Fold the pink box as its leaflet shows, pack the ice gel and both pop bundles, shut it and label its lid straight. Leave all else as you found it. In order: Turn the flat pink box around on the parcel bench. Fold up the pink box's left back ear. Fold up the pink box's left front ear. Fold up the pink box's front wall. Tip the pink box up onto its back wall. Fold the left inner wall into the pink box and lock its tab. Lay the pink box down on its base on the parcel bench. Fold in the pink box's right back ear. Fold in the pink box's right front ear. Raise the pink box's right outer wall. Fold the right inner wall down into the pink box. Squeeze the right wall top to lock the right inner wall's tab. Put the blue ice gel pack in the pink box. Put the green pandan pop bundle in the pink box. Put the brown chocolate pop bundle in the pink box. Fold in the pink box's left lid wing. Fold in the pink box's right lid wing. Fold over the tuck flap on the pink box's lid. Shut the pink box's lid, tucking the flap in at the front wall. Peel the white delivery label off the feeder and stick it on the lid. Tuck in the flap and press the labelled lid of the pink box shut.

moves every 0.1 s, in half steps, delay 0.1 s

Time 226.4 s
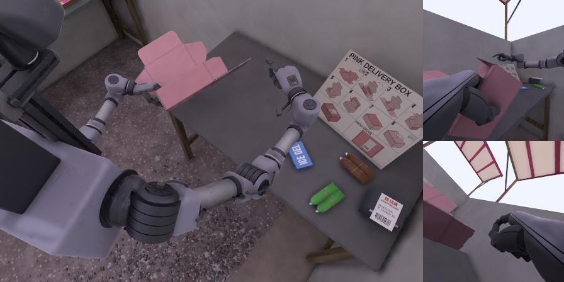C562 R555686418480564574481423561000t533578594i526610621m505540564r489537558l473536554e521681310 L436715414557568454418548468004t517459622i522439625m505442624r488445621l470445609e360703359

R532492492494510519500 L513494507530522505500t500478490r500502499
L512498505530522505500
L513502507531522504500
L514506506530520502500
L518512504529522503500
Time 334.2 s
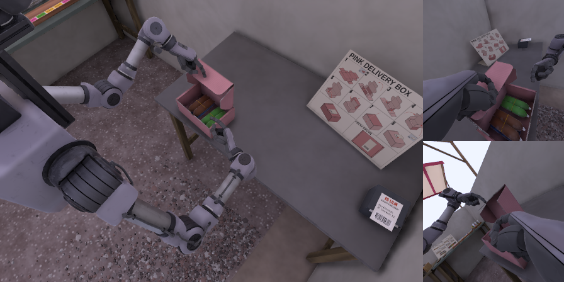C562 R491718375407515533532492594000t532578594i526610621m505540564r489537559l473536555e473699279 L467693430501595468400499494000t533422595i527389621m505460564r489463559l473464555e387685405

R573466540480488501500
R557460544480484483500 L500504500
R537460539483482473500 L488508490500502500500
R524460533486482469500 L477514478499504498500i500501501
R514464526487484466500 L470520473499506498500i500501501
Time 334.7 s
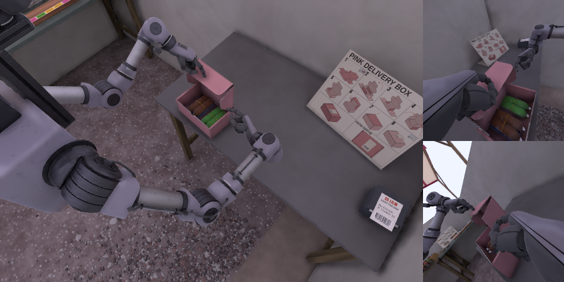C562 R505709384406530517519505598000t532578594i526610621m505540564r489537559l473536555e484692299 L465694429502595468400501495000t533422595i527389621m505460564r489463559l473464555e385688404

R512464523488486465500 L471522475497506499500
R510462524489486467500 L473524476497506499500
R509464522490488469500 L474524477
R505478513493492479500 L474526477498504501500
R502494504 L474528477496504502500
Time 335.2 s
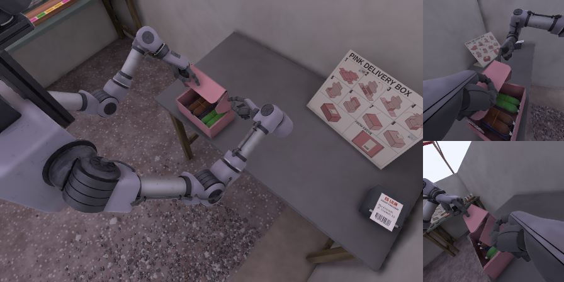C562 R508701389417555503511511599000t532578594i526610621m505540564r489537559l473536555e486688311 L458699423503594467400503500000t533422595i527388621m505460564r489463559l473464555e379695399

L474532477
R496502502 L478530480497502504500
R487508523502494504500 L487518489i500503501
R476514544503488505500 L496510497
R468516555505484504500 Li500503501
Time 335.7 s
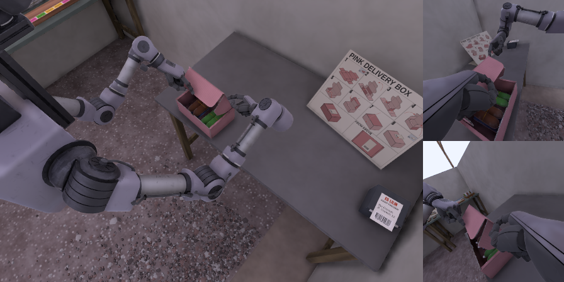C562 R506703393416554500507510599000t532578594i526608622m505540564r489537559l473536555e485687316 L453704418502594465400502502000t533422595i526391622m505460564r489463559l473464555e375699395

R460518557504480503500 Li500502500
R453518552500476500500i500503499 Li500501500
R450516551499474494500 Li500499500
R464510535499482494500i500504499 Li500499500
Ri500504499 L498500501i500498499
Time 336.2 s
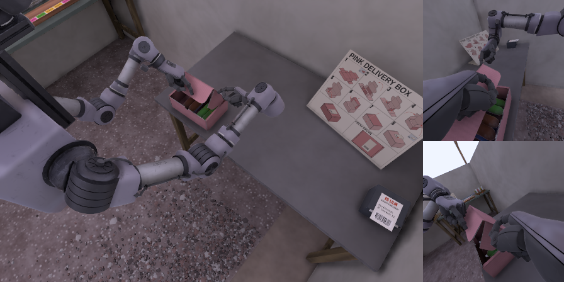C562 R498706404418555487491509599000t532578594i526608622m505540564r489537559l473536555e480681333 L454704419501594465400502502000t533422595i526392622m505460564r489463559l473464555e375699395

Ri500504499 Li500498499
hold
Ri500502499 Li500498499
Li500498499
R498500501
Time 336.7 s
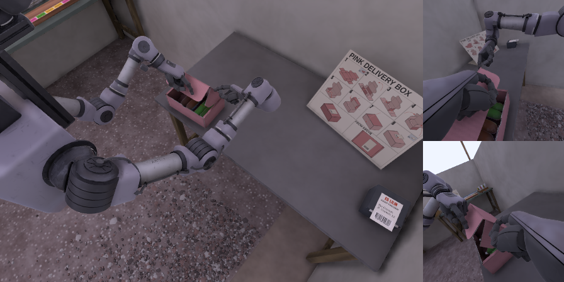C562 R497706405418556486489509599000t532578594i527611621m505540564r489537559l473536555e480681334 L453704419501594465400502502000t533422595i526391621m505460564r489463559l473464555e375699395

R506496508502504499500 L499504503i500499500
R514492518504508498500i500501499 L498506505
R507492526504508498500i500500499 L499506507
R491494530i500498501 L501506506i500501501
R477500528501500502500 L498504505
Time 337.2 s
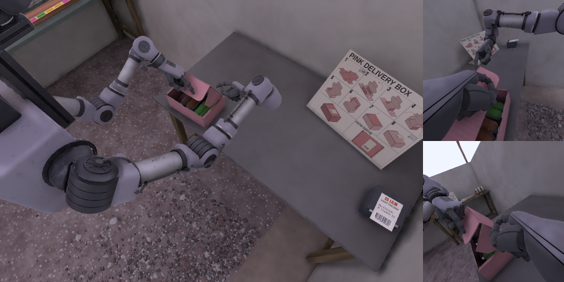C562 R498705410418556491494507600000t532578594i527612620m505540564r489537559l473536555e480680336 L454705420501594465400502502000t533422595i527388620m505460564r489463559l473464555e375698396

R472504524501496502500 Li500502501
R471510513496494502500 Li500503501
R474512502494492501500 Li500504501
R483510498 Li500503501
Li500503501
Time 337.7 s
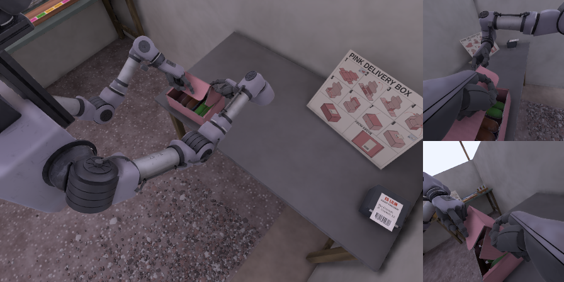C562 R492707413418555486489509599000t532578594i527611621m505540564r489537559l473536555e477680340 L453705420501594465400502502000t533422595i526390621m505460564r489463559l473464555e375698396

Li500502501
Ri500498500 L500500500
R500504500 L499502498
R499510498496498502500 L497514490509490495500
R499518498493498504500i500498501 L492528481514482488500i500501500
R498524496494498501500i500497501 L490538476515476485500
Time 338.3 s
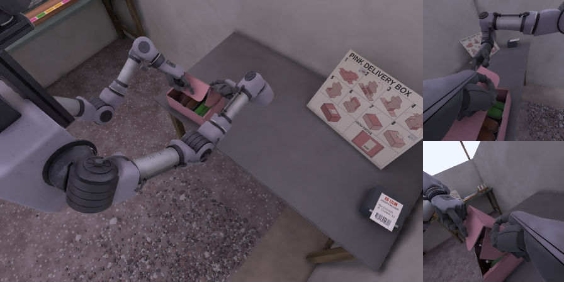C562 R492708413417554485489510599000t532578594i527611621m505540564r489537559l473536555e477679340 L453706419505595469400505498000t533422595i526391622m505460564r489463559l473464555e372702391

R498526496500498496500 L491540478509476484500
R498524496505496488500 L492540481507476483500
R498524496508494485500i500497502 L494542485505478484500i500499500
R495524496511494483500 L497544486505480484500
R494524494514494484500 L501544488507482483500
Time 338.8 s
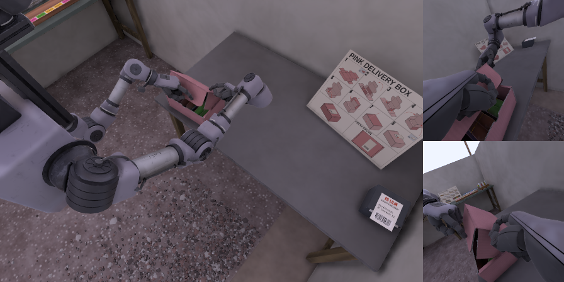C562 R492715412423562484486507599000t532578594i526610621m505540564r489537559l473536555e476681340 L452717414526594479405522478000t533422595i526392622m505460564r489463559l473464555e361710374

R494524492516492483500 L502544490510484481500i500498499
R493524490514492484500i500498501 L502542495513486482500i500497499
R494516492508494489500 L502526499510492488500i500496498
Li501495498
Ri500498501 Li501494498
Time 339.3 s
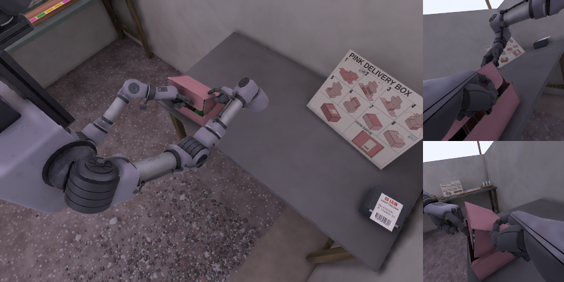C562 R491719410431571488482499598000t532578594i527611621m505540564r489537559l473536555e473685337 L453725413539591488410535472000t533422595i526393622m505460564r489463559l473464555e355712363

L501498502500498500500
Ri500498500 Li501494498
R497506499499500498500i500499500 L500502500502500499500i501494497
R496508497501498497500i500498500 L501512502507500492500
R495512496502496495500i500496501 L500524500511500483500i501494497
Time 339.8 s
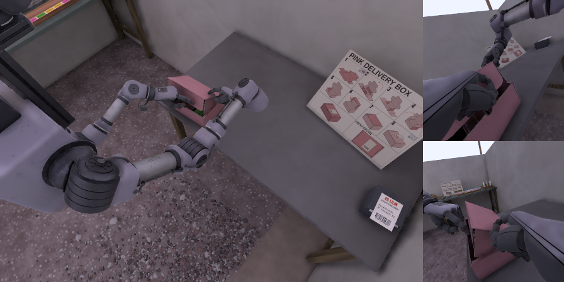C562 R491719411431572489481498598000t532578594i527612621m505540564r489537559l473536555e473686337 L453726413542590491412538473000t533422595i526390621m505460564r489463559l473464555e354712361

R494516492503496494500i499495501 L499530498510500481500
R494518492505496493500 L498532496509500482500i500496499
R493522490507496492500 L496530493502498483500
R493524490504496491500i500496502 L489526488497498486500
R491530491501496493500 L459508488
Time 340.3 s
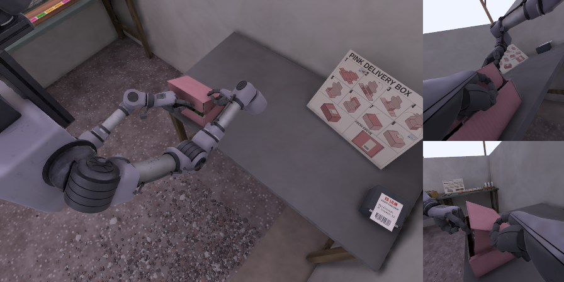C562 R490723409436577491478493597000t532578594i527612620m505540564r489537559l473536555e470689334 L452733412555583495419552474000t533422595i527389621m505460564r489463559l473464555e349712355

R491528491499496494500 L426492494
R481516481502494495500i499494503 L411482511i500499500
R474500468507494496500i499494503 L412482526i500503501
R472502460506494499500 L416480538
R472512460504498498500 L419482543i500503501
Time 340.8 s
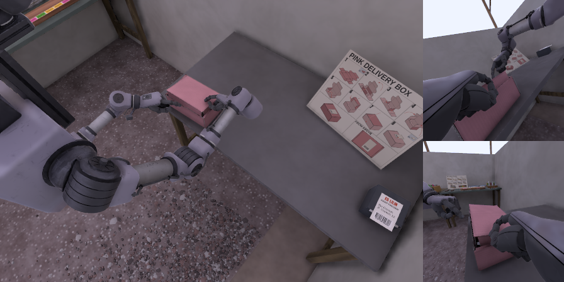C562 R487726404440579492474490596000t532578594i526610622m505540564r489537559l473536555e466695328 L434730415556583495419553474000t533422595i527388621m505460564r489463559l473464555e328712361

R476528472499504498500 L421482544
R481538481496510497500 L421482544
R488534490495508498500 L420482545
R494522497 L425484542500500500500
R500516500i500497500 L454490529
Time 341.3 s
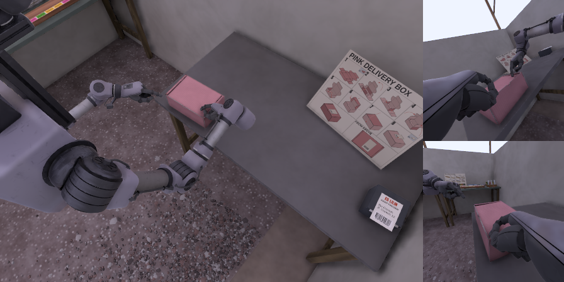C562 R482732399440580494478491597000t532578594i526608623m505540564r489537559l473536555e461700322 L411724428556583494419553474000t533422595i526390621m505460564r489463559l473464555e305704376

R499520498i500498500 L482496512
hold
Ri500499500
hold
hold
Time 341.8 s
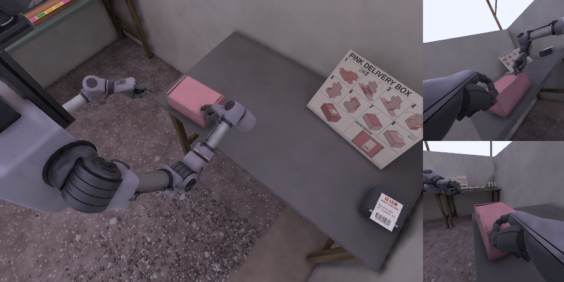C562 R482733399440580496477488597000t532578594i526610621m505540564r489537559l473536555e462700322 L409724430556583494419553474000t533422595i526390621m505460564r489463559l473464555e302703378

Ri500497501
R498514501i500498501 L498500501
hold
L496500502
Ri500497502
Ri500496502
hold
R497508499
R500476496i500497501
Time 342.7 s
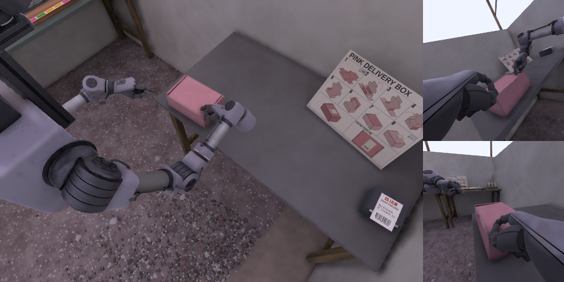C562 R482733399440580496477488597000t532578594i526610621m505540564r489537559l473536555e462700322 L409724430556583494419553474000t533422595i526390621m505460564r489463559l473464555e302702378

R503438485
R513416466i500500501
R520424449i500502499
R513458461i500502499
R503484485i500502499
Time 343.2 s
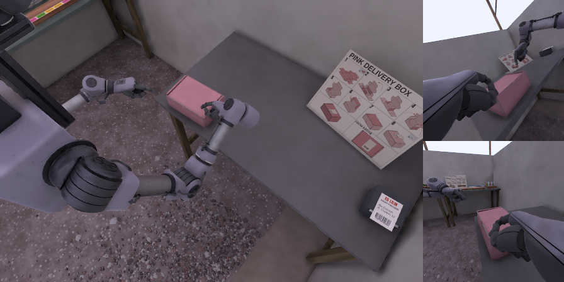C562 R485717391441581493478492597000t532578594i526609622m505540564r489537559l473536555e466701314 L409724430556583494419553474000t533422595i526390621m505460564r489463559l473464555e302702378

hold
hold
hold
Rt500493508i500499500m500499504r500500501
Rt497473524i500498502m500500522r501497514l501497505
